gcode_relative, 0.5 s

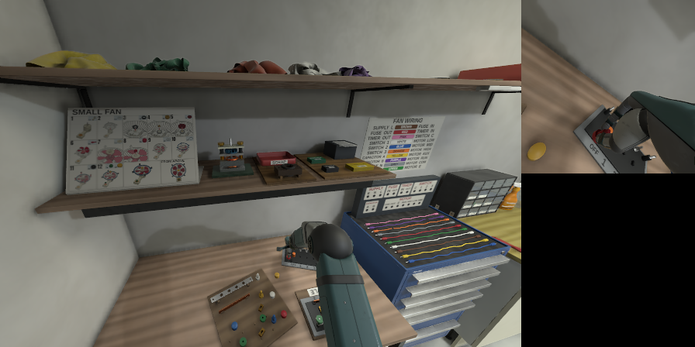R 729 -12 104, 1 0 -100, 100 -4 1, 1, tips 15 35 124, 16 57 126, 7 44 66. Base. Camera 33 169 872, 92 -4 -39, -4 -100 0

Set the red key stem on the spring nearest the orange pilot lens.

G91 G1 X93.8 Y-51.1 Z0.4 A-0.1 B0.0 C-3.6 S0.0
M100 (middle) 0.1 1.1 -1.6
